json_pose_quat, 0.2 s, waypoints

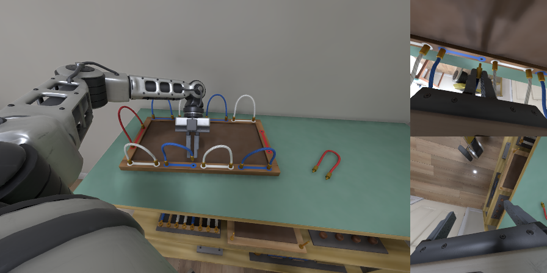R 301 -291 1054, 0 0 -100, 56 83 0, 110. L 365 284 915, -54 -35 -76, 55 -84 -1, 12. Base. Head 35 41. Camera 109 49 1298, 61 44 -66, 58 -81 0
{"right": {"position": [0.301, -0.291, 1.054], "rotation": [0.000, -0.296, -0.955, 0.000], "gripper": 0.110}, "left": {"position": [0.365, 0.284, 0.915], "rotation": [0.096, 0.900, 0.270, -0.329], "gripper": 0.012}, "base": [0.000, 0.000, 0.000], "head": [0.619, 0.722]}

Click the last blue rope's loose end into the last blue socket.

{"left": {"position": [0.364, 0.282, 0.912], "rotation": [0.107, 0.886, 0.264, -0.365], "gripper": 0.000}}
